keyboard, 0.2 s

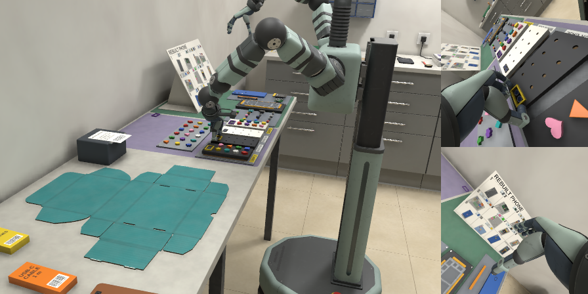R 95 228 2017, 0 100 0, -96 0 28, 81, tips 13 -10 103, 18 89 104, 3 90 105, -11 90 102. L 10 539 1471, 1 100 -1, -21 -1 -98, 29, tips 12 -10 91, 13 -68 91, 6 -37 62, -9 -34 55. Base. Camera 557, 1 36 93, 100 -4 0

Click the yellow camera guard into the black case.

L> r5 x1
